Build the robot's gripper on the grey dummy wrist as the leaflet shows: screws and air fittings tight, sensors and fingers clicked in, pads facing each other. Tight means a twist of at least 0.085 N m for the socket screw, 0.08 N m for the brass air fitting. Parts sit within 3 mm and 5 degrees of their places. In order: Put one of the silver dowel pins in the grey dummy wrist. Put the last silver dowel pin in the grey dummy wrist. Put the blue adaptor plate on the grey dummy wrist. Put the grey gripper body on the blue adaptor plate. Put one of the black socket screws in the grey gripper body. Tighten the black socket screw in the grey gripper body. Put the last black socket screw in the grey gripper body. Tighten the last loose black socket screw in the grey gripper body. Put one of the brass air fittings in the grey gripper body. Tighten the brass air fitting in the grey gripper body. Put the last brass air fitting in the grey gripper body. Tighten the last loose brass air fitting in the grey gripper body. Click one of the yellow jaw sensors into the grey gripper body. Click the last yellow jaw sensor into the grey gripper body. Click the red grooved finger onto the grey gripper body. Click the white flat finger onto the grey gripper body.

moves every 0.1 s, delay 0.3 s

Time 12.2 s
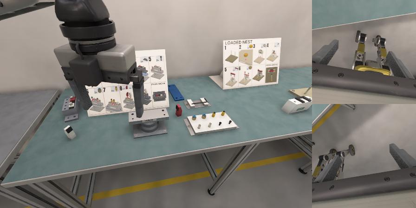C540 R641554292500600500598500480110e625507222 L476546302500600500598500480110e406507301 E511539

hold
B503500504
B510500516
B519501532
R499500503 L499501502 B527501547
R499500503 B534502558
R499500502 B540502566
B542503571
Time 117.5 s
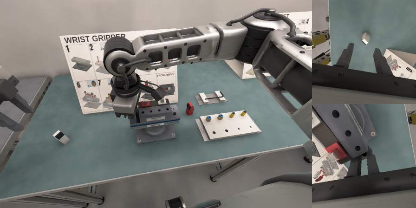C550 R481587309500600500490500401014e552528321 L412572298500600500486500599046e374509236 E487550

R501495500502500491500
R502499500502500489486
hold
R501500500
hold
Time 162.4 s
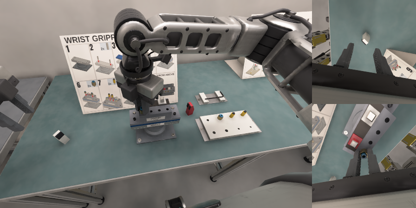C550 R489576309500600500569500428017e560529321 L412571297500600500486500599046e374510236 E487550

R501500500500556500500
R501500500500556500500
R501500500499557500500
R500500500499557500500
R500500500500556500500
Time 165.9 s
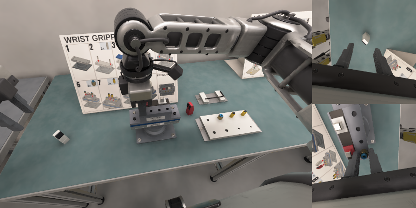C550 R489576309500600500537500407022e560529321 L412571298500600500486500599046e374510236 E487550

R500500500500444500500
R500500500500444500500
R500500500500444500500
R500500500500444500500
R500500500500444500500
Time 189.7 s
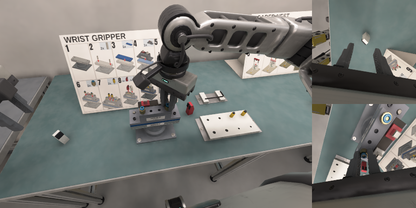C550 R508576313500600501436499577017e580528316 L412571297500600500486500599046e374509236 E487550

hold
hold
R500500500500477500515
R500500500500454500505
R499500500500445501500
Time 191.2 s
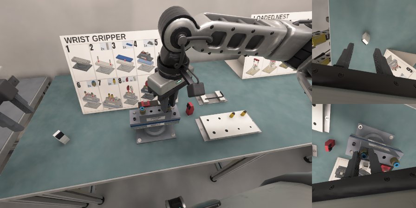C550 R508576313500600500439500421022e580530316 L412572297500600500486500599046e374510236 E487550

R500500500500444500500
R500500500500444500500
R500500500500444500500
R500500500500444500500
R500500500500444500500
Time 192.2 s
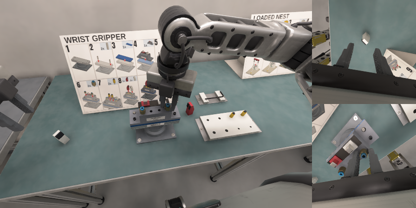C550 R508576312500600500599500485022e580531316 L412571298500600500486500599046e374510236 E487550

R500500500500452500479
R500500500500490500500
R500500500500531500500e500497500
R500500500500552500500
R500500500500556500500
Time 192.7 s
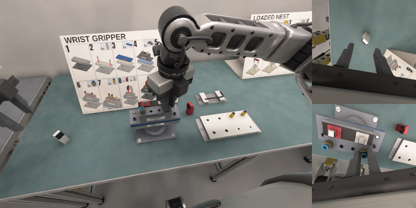C550 R508576312500600500582500557017e580532316 L412571297500600500486500599046e374510236 E487550

R500500501500556500500
R500500501500556500500
R501500501500557500500
R501500500500556500500e500497500
R501500500500556500500
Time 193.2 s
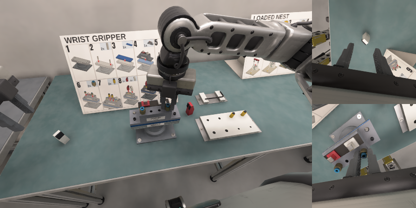C550 R508576313500600500588500453017e580531316 L412571298500600500486500599046e374510236 E487550

R501500500500556500500
R501501500500556500500
R501501500500556500500
R501501500500556500500
R501501500499556500500
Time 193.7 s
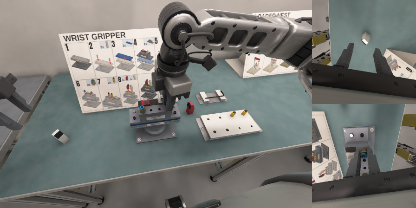C550 R508575313499600500514500401016e580529316 L412570298500600500486500599046e374509236 E487550

R501501500499556500500
R501501500499556499500e500496500
R501501500499556499500
R501501499500556500500
R501501499500556500500
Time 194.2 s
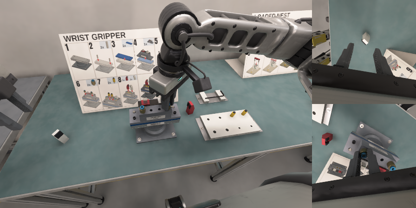C550 R508576313499600500422500438016e580529316 L412571298500600500486500599046e374509236 E487550

R501501499499556500500
R501501499499556500500
R500501499499556500500
R500501499499556500500e501497500
R500501499500553500500
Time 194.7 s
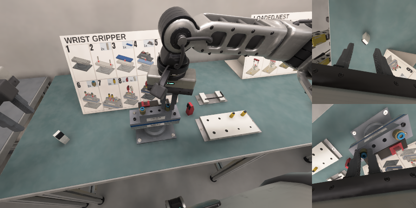C550 R508576313500600500411500545016e580530316 L412572297500600500486500599046e374510236 E487550

R500501499500533500500
R500501499500512500500
hold
hold
R500501499500476500515
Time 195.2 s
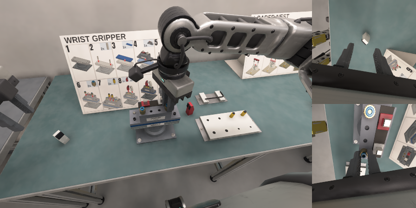C550 R508576313500600500453500588016e580529316 L412571297500600500486500599046e374510236 E487550

R500501499500453500505
R499500500500444501500
R499500501500444500500
R500499501500444500500
R500499500500444500500
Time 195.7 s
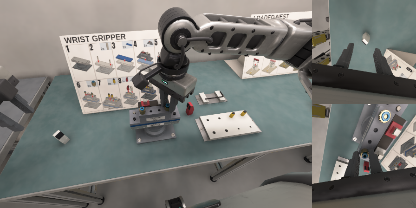C550 R508577312500600500414500551021e580530316 L412571297500600500486500599046e374510236 E487550

R500500500500444500500
R500501500500444500500e501498500
R500500500500444500500
R500500500500444500500
R500500500500444501500
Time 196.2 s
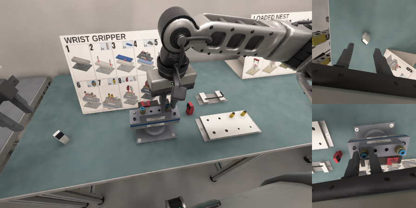C550 R508576313500600500412500452021e580530316 L412571297500600500486500599046e374510236 E487550

R500500500500444501500
R500500500500444500500
R500500500500444500500
R500500500500444500500e500498500
R500500500501444500500
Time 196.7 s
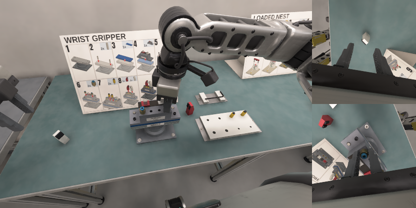C550 R508576313500600500507500400021e580531316 L412571298500600500486500599046e374510236 E487550

R500500500501444500500
R500500500500444500500
R500500500500444500500
R500500500500444500500
R500500500500444500500
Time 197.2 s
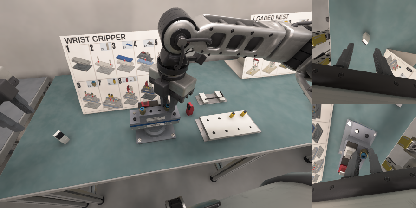C550 R508577313500600500584500446021e580531316 L412572297500600500486500599046e374510236 E487550

R500500500500444500500
R500500500500444500500
R500500500500452500479e501497500
R500500500500490500500
R500500500500531500500
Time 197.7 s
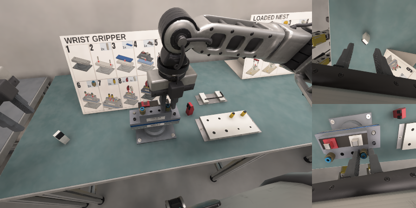C550 R508577312500600500585500553021e580532316 L412572297500600500486500599046e374510236 E487550

R500500500500552500500
R500500500500556500500
R500500501500556500500
R501500501500556500500
R501500500500557500500e500497500
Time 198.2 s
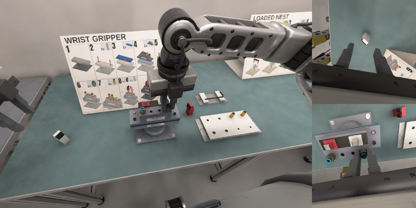C550 R508577312499600500600501503016e580531316 L412572298500600500486500599046e374510236 E487550

R501500500500557500500
R501500500499556500500
R501500500499556500500
R501500500500556500500
R501499500500556499500
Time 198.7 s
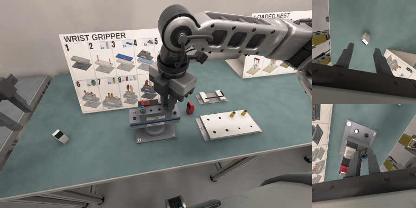C550 R508576312499600500553500415016e580530316 L412571298500600500486500599046e374509236 E487550

R501499500500556499500
R501499500500556500500
R501499500500556500500e500495500
R501499500499556500500
R501499500499556500500
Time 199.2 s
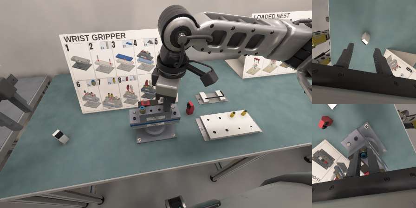C550 R508576313499600500454500411016e580530316 L412571297500600500486500599046e374509236 E487550

R501499499500556500500
R501499499500556500500
R501499499499556500500
R501499499499556500500
R500499499499557500500
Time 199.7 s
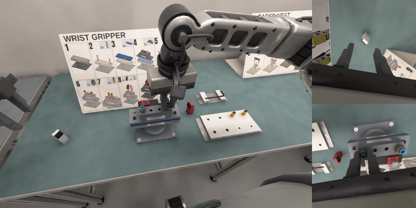C550 R508575313499600500400500495016e580528316 L412570297500600500486500599046e374509236 E487550

R500499500500557500500
R501499500500553500500
R501500500500534500500
hold
hold
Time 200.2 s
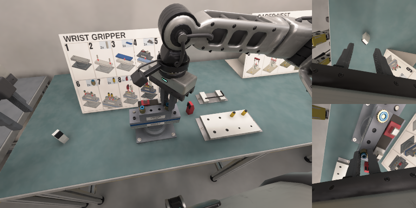C550 R508575313499600500443500582017e580528316 L412570297500600500486500599046e374509236 E487550

hold
R500500499500501500515
R500500499500501500505
R500500500500500500500
hold
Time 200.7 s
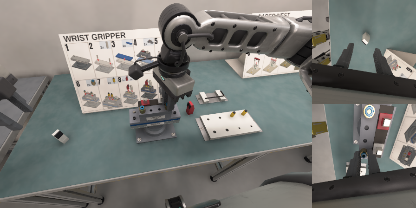C550 R508575313500600500453500588031e580528316 L412570298500600500486500599046e374509236 E487550

R500495501
R500487500
R510484502500493500500
R530490506500482500500
R546500509500474500508
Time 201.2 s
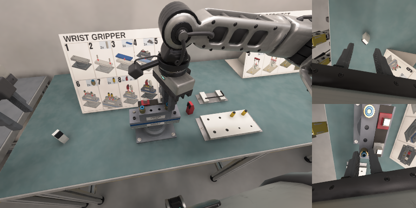C550 R508573313500600500453500588021e580527316 L412570297500600500486500599046e374509236 E487550

R554509509500470500500
R556515510500468500500
R555518510500467500500
R554520510500467500500
R554521510500468499500
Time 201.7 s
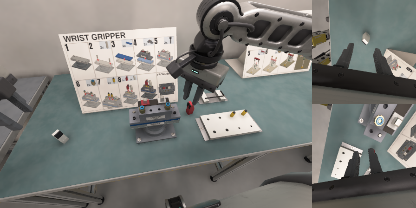C550 R531574317499600500418499558021e602529302 L412570297500600500486500599046e374509236 E487550

R554523510500468499500
R553524510501468500500
R549525509501469500500
R543525508500472500500
R532522507500478500500
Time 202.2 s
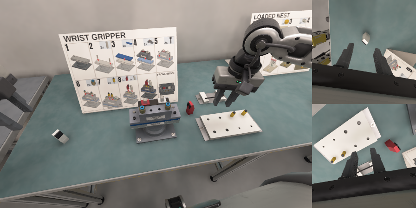C550 R560586322499600500400499502029e619530280 L412570298500600500486500599046e374509236 E487550

R519516504501486500500
R510511502501492499500
R504507501
R501504500
hold
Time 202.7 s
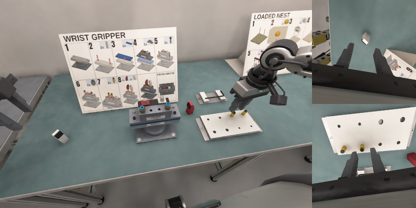C550 R575596325500600500405500468029e623530272 L412570298500600500486500599046e374509236 E487550

hold
hold
R500509500
R500517500
R500516500
R500511500
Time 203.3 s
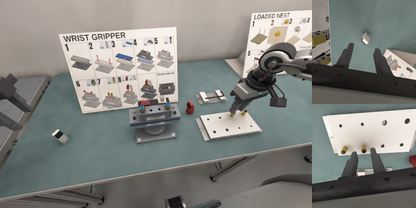C550 R576597325500600500405500468029e623530272 L412570298500600500486500599046e374509236 E487550

R499506500500501500500
R500502500500501500471
R500500500500500500500
hold
hold
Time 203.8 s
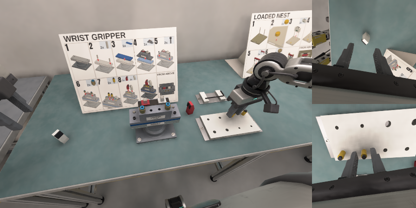C550 R575604325500600500405500468029e622531273 L412570298500600500486500599046e374509236 E487550

R500499500
R500490500
R498479500500497500500
R486468498500489500500
R471460495499481500500
R459459493499475500500
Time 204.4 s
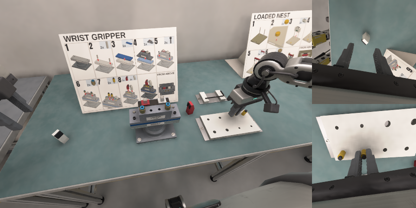C550 R576601325500600500405500468012e622530272 L412570297500600500486500599046e374509236 E487550

R452463492500474500500e485498532
R448467491500474500500e479496539
R446469490500473500500e474496542
R445472490499473500500e467495545
R444474490499474501500
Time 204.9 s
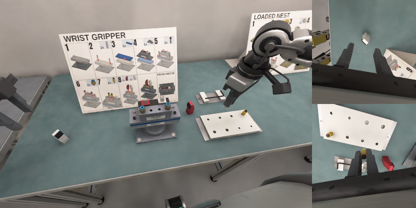C550 R556581322500600500425500434012e616530286 L412571298500600500486500599046e374510236 E487550

R443476490500474501500
R441479490500474501500
R440483490500474500500
R440488489500474500500e444483528
R444496489500475501500e448483520
